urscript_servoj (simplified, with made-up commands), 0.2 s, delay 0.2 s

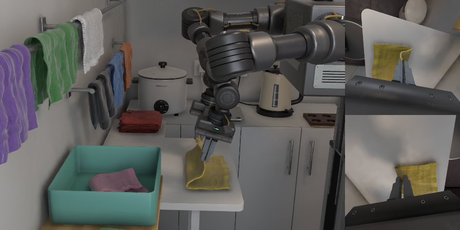R joints 89 0 -113 112 -69 -26 110, 429 -7 83, 26 10 -96, -97 0 -26, 7. L joints 90 38 -113 133 -68 -31 90, 418 225 104, 25 -8 -96, 97 0 26, 3. Torso joints 841. Base. Camera 497 1540 645, 2 -95 -30, -100 -2 1
right: servoj([1.5554, -0.0045, -1.9777, 1.9597, -1.1969, -0.4461, 1.9249])
right: rq_move(240)
left: servoj([1.5711, 0.6609, -1.9767, 2.3255, -1.1860, -0.5343, 1.5779])
left: rq_move(247)
set_torso([0.841])
set_base([0.000, 0.000, 0.0000])

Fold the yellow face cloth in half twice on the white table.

right: servoj([1.5125, -0.0790, -2.0506, 2.0414, -1.2399, -0.5941, 2.1004])
left: servoj([1.4574, 0.6471, -2.0388, 2.4316, -1.1984, -0.7926, 1.6737])
left: rq_move(241)
